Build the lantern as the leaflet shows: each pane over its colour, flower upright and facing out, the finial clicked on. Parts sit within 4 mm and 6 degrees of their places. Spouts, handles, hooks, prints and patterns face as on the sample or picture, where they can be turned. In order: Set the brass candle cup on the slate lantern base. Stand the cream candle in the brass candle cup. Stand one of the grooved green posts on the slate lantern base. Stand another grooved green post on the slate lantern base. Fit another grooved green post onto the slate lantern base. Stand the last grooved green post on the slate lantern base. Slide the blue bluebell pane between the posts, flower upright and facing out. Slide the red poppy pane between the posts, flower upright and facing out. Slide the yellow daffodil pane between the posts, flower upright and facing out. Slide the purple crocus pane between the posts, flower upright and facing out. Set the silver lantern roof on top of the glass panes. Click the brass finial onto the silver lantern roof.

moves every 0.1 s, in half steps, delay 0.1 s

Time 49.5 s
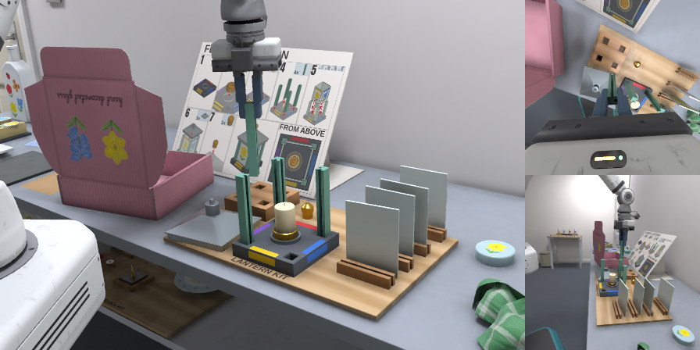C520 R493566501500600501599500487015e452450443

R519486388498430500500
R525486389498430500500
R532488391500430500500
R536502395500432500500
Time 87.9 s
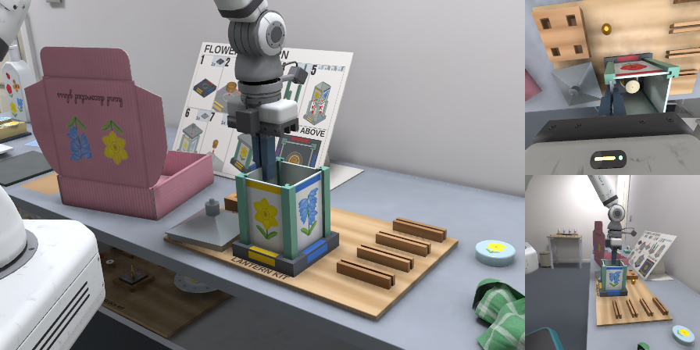C520 R498586481499600500575500434003e461452440

hold
hold
R500502500500500500511
hold
hold
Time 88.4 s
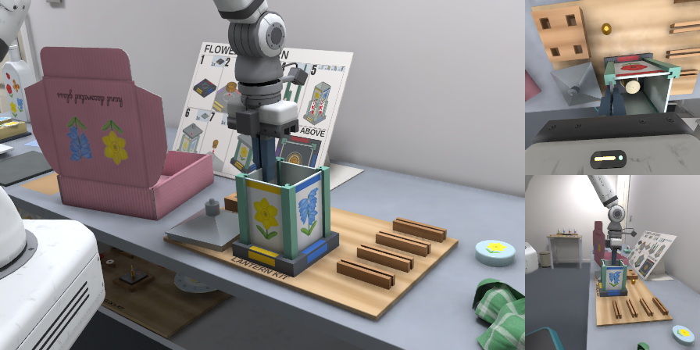C520 R498587481499600500575500434006e461452440

hold
R500490500
R500474500
R492460502500502500529
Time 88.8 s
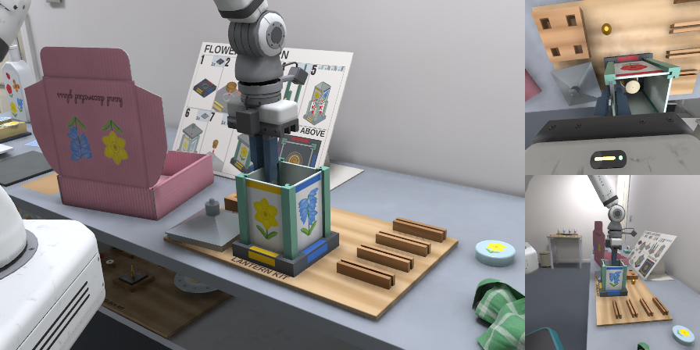C520 R498585481499600500575500434014e461452440

R480452508500504500500
R462462519500510500500
R441488531500518500500
R425516540500522500500
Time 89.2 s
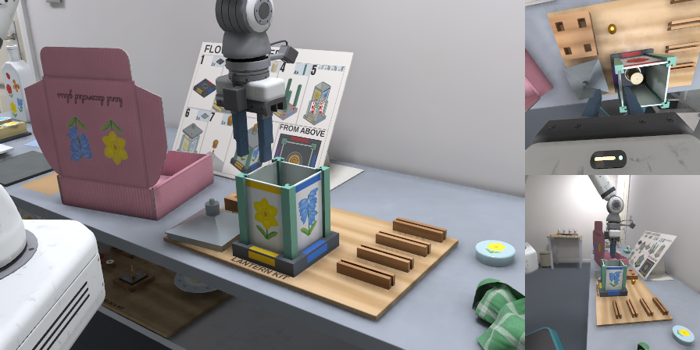C520 R493577484500600500572500430043e455447437

R421538542500524500500
R431550536500522500500
R449558527500516500500
R466552519500510500500
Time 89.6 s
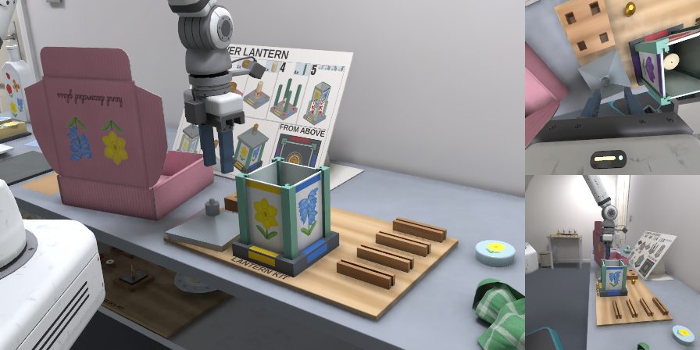C520 R478584491500600499560500420043e449450445

R484542508
R494528502
R498520500
R500512500
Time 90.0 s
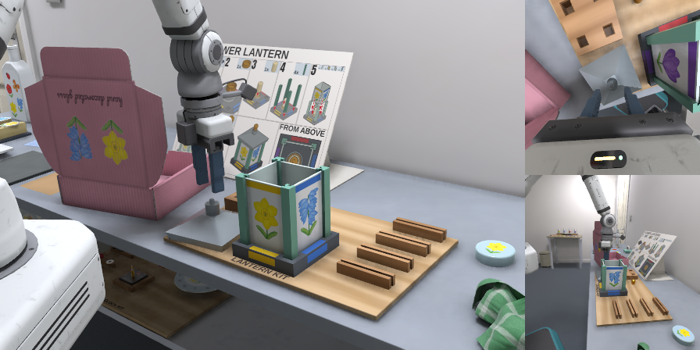C520 R474593493500600499557499418043e450455451

R500508500
hold
hold
R500500500
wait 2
R502512500
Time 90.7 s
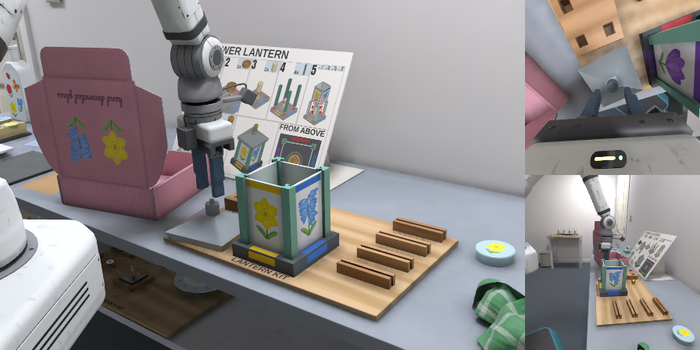C520 R474596494500600499557499418043e451456452

R502526500
R502534500
R500532502
R500526500
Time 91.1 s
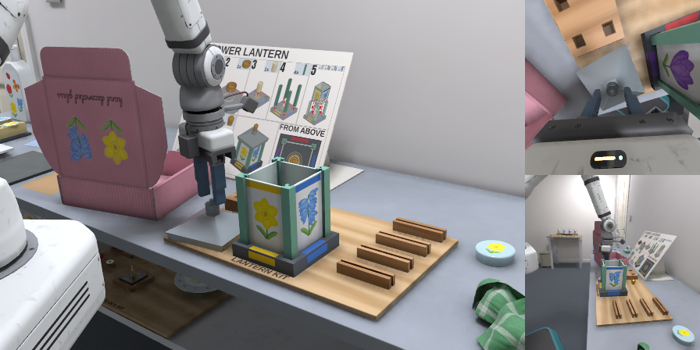C520 R474600494500600499557499418043e452459455

R500518500500500500460
R500512500500500500460
R500508500502500500460
hold
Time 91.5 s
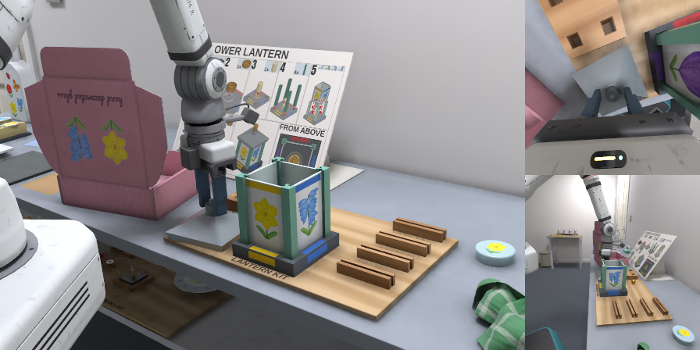C520 R474605494500600499557499418042e454462457

R500500498500500500467
hold
hold
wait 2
R500482500
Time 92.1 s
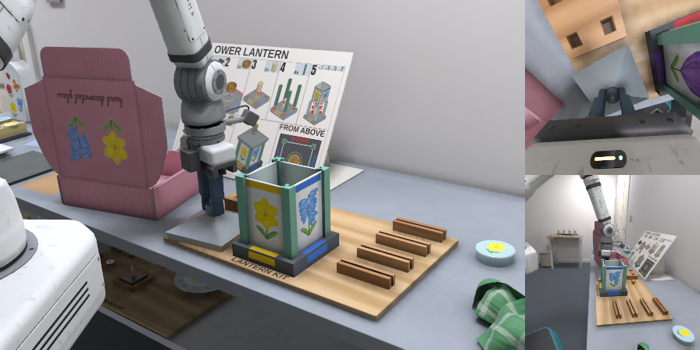C520 R474605494500600500557500418024e454462457

R500460500
R498428500
R498406498
R500392498
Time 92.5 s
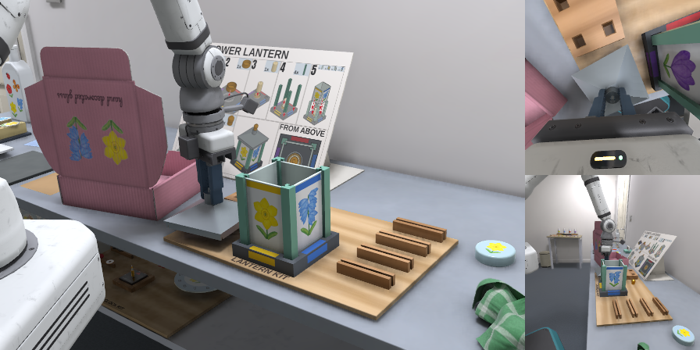C520 R474600494500600500557500418024e451457453

R504388496
R516392490500502500500
R531400477500504500500
R553418463500508502500
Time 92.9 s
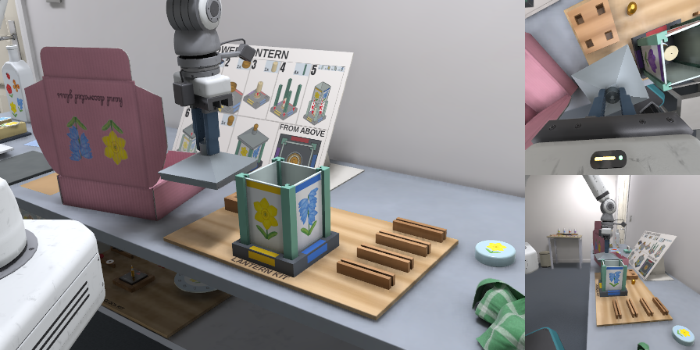C520 R475574493500600500556500417024e444445440

R571438450500510502500
R583462442500510500500
R587480440498510498500
R583502442498510498500
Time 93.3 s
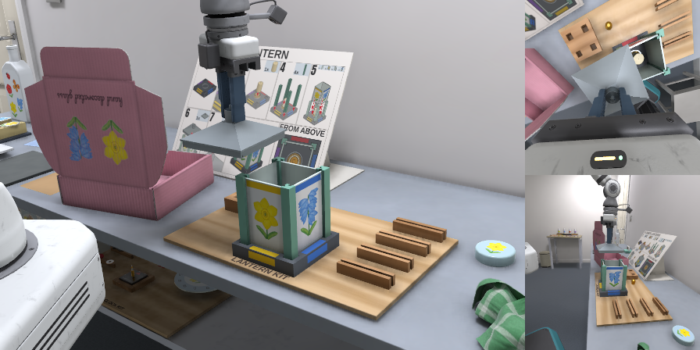C520 R489560483499600501551501414024e446440428

R575520450500508500500
R549530467500506500500
R526534483
R508528496
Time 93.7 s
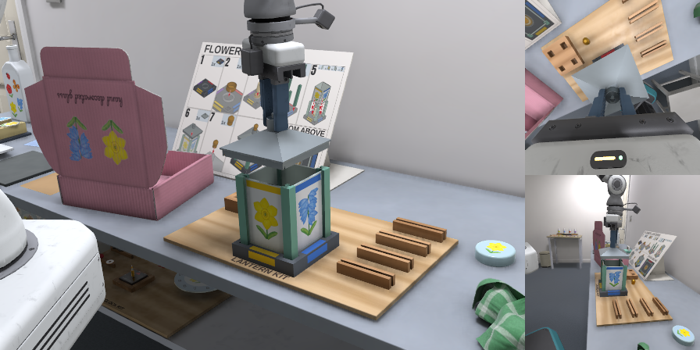C520 R504563473499600500546501411024e454442426

R502518500
R500510500
R500506500
R500504500
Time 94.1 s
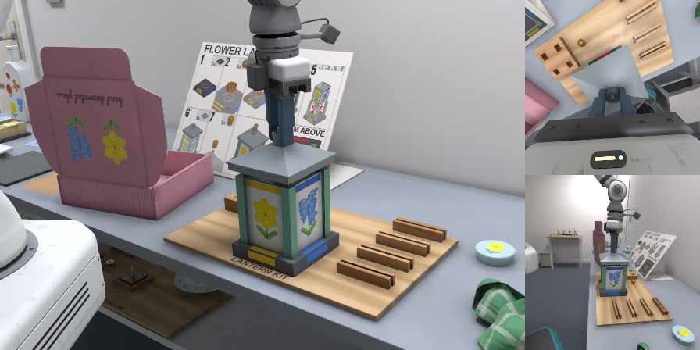C520 R505568472499600500545500411024e456443427

hold
hold
hold
R500506500
R500512500
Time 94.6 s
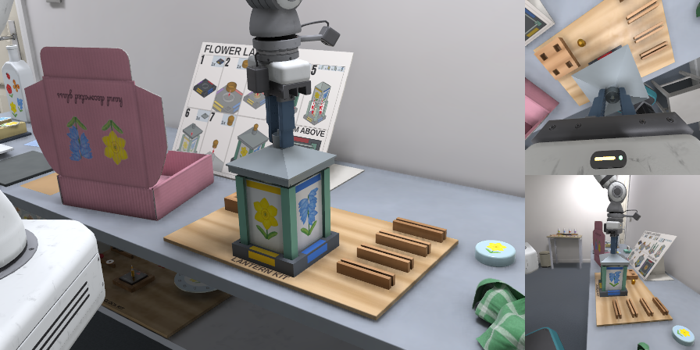C520 R505569472499600500545500411024e457444428

R500516500500500498500
R500516500
R500514500
R500508500
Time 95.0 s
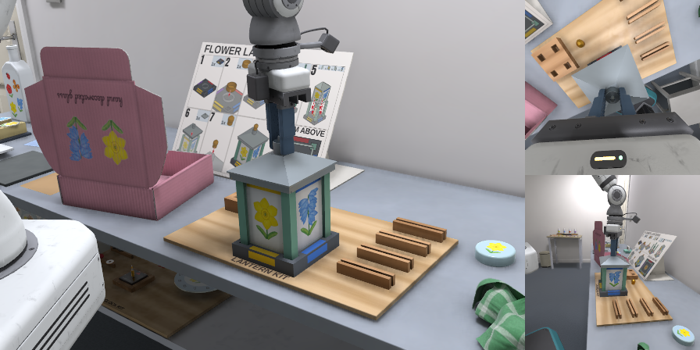C520 R505572472500600500545500411024e458445429

hold
R500500498
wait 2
R500502500500500500512
hold
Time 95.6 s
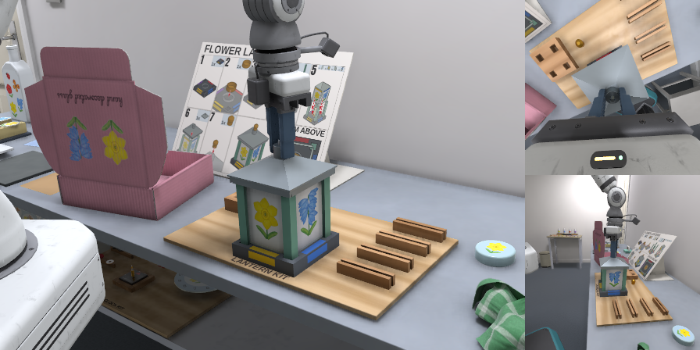C520 R505573472500600500545500411024e458445429

hold
hold
hold
hold
R500490500
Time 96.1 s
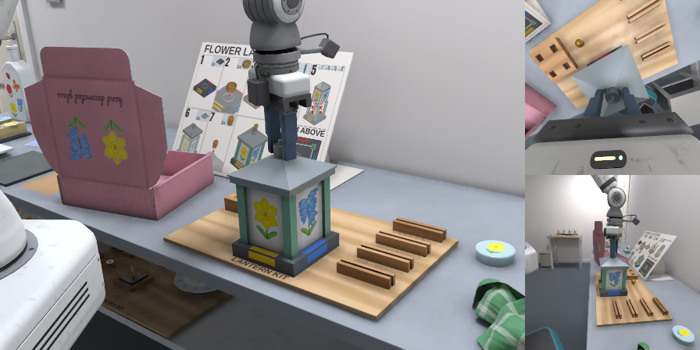C520 R505573472500600500545500411036e459445430

R500472500
R500450502500500500504
R500432504
R507442522500504500500
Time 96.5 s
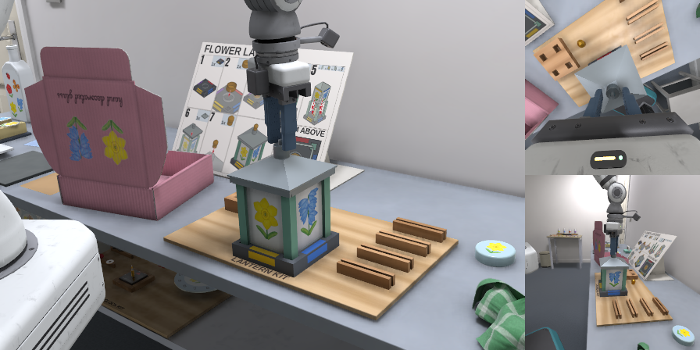C520 R505568472500600500545500411037e456443427

R515474548500506500500
R526512569500508500500
R530542583500510500500
R530562585500510500500
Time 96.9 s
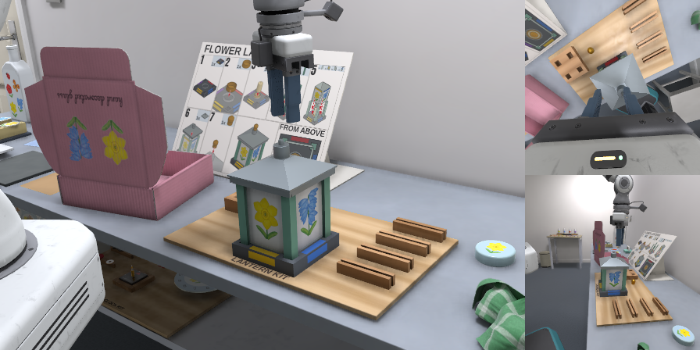C520 R508562481500600500542500409040e456444430

R526574581500510500500
R524584567500508500500
R519594554502506500500
R515600538502504500500
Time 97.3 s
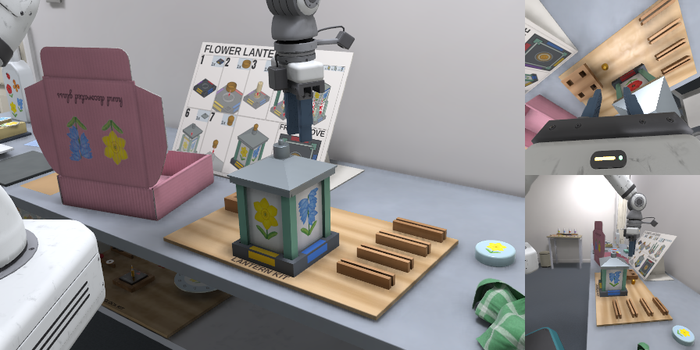C520 R514577498500600499536499407040e465459445

R509602522
R502588510500502500500
R500564502
R500540500
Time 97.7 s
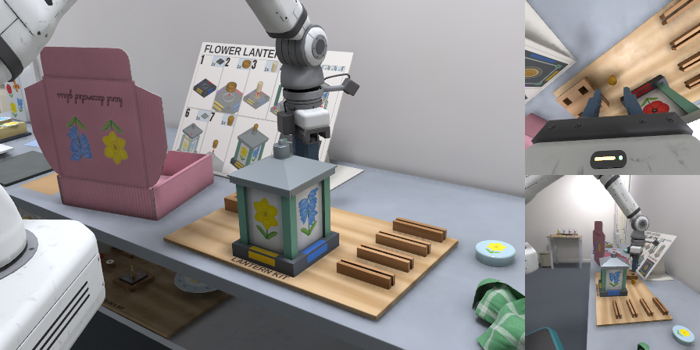C520 R516595503499600499534499406040e472473454

R500524500
R500516500
R500510500
hold
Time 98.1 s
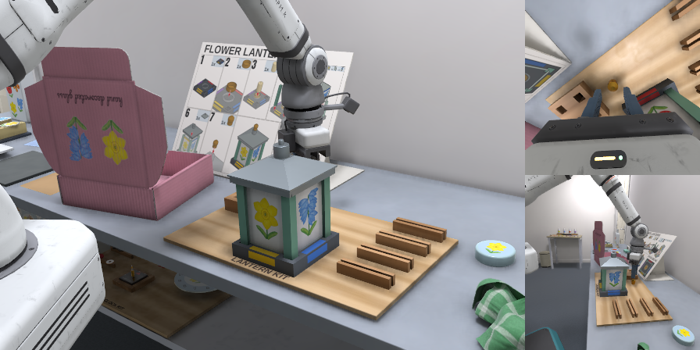C520 R516604504499600499533499406040e474477456

hold
R500500500
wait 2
R500512498
R500524496
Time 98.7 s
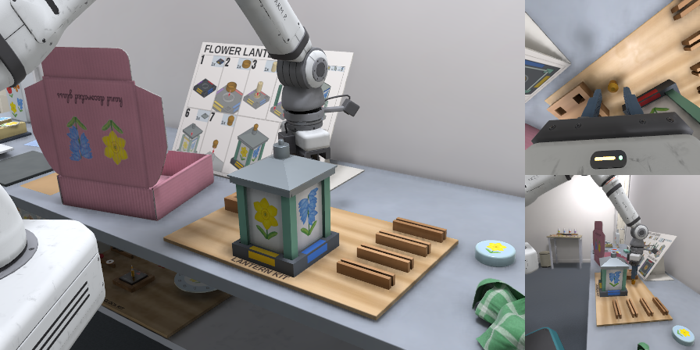C520 R516605504500600499533500406040e474477456

R502530498
R502528500
R500522500
R500516498502500500460
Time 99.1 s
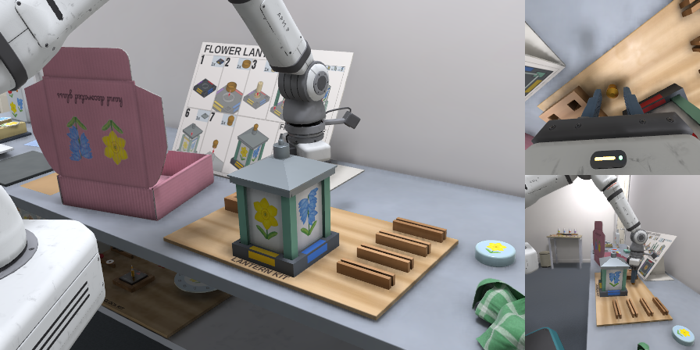C520 R516610503500600499533500406040e476481457

R500510500
R500506500500500500500
R500504500
hold
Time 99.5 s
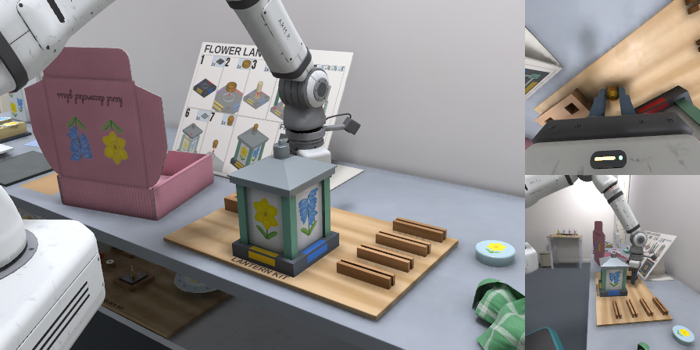C520 R516613503500600500533500406023e476483458

hold
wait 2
R498484500
R498462500
R500430500
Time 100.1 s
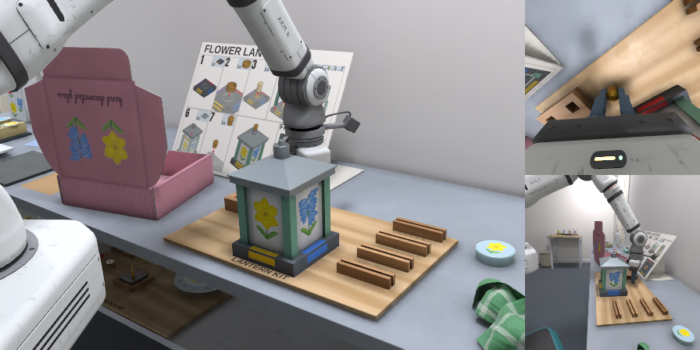C520 R516611503500600500533500406021e476482458

R500410496
R498396492
R494394486
R489394472
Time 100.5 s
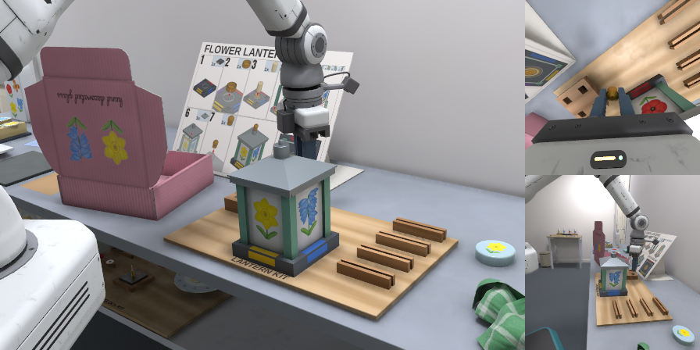C520 R516594503500600500533500406021e471470452

R485402456
R481410442
R476420431
R472426425
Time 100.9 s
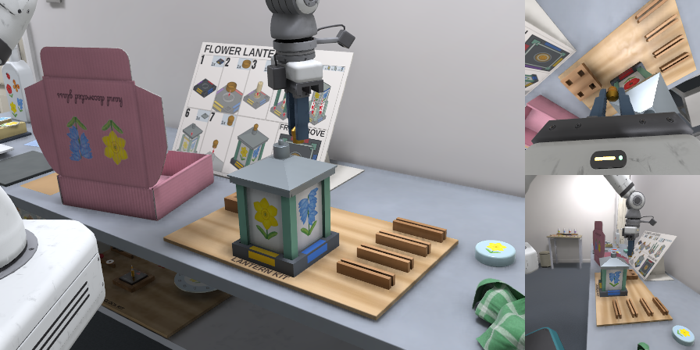C520 R513571492500600500533500406021e464455441

R472432423
R474450427
R476470435
R485500456
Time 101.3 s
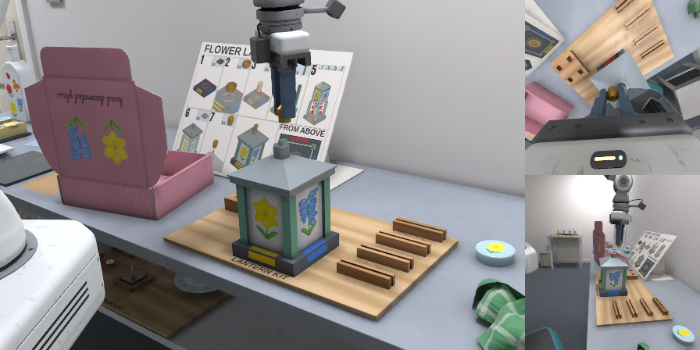C520 R507559477500600500533500406021e454443427

R493522478
R500526494
R500518498
R498512498
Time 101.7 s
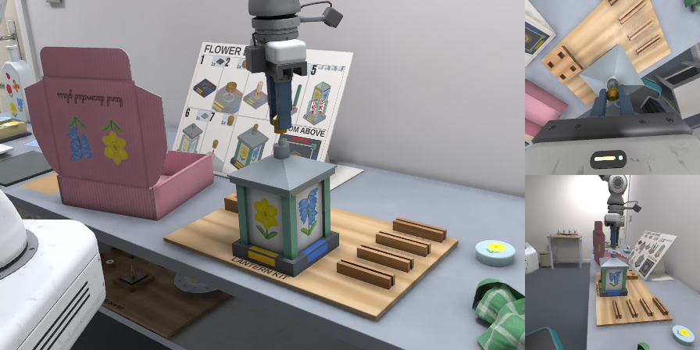C520 R505562472499600500533500406021e453441425

R500508500
hold
hold
hold
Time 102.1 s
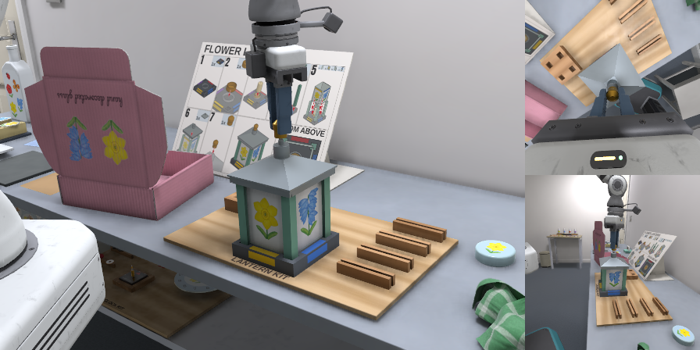C520 R505563472500600500533500406021e454442426

R500506500
R500516502
R502524502
R502528500
R500526500
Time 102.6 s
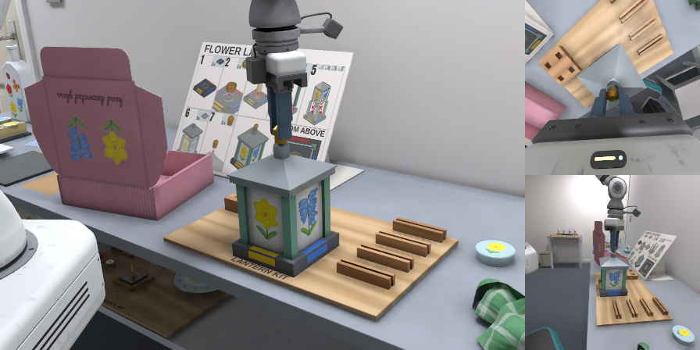C520 R505566472500600500533500406021e456443427

R500532498
R500532500
R500528500
R500520500
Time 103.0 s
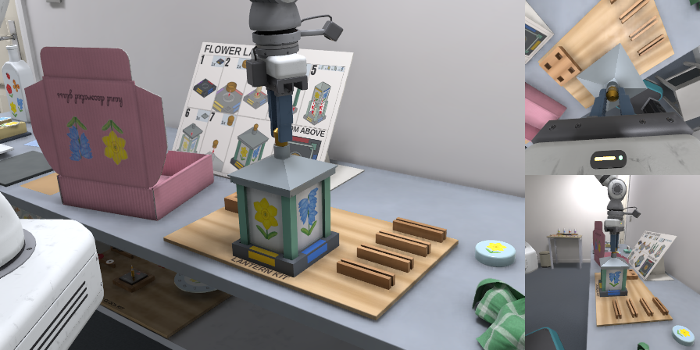C520 R506567472500600500533500406021e456443427

R500510500
R500502500
R500498500
R500494500
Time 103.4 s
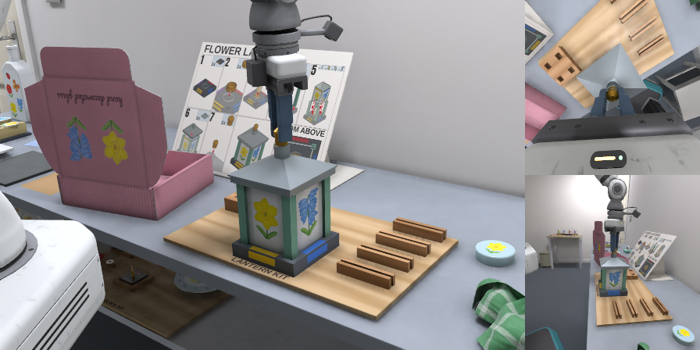C520 R506567472500600500533500406021e456443427

R500492500
R500492498
R500494498
R500496500
